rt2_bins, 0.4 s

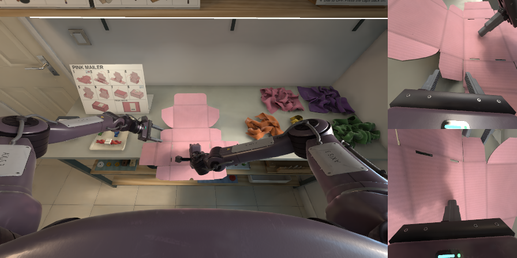R 476 14 866, 66 21 -72, 74 2 68, 0. L 567 192 882, 11 -71 -69, -99 -4 -13, 63. Base. Head 0 54. Camera 127 2 1561, 58 0 -82, 0 -100 0

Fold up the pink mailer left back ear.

0 128 128 128 128 128 128 255 131 134 131 128 128 128 112 128 128 128 128 128
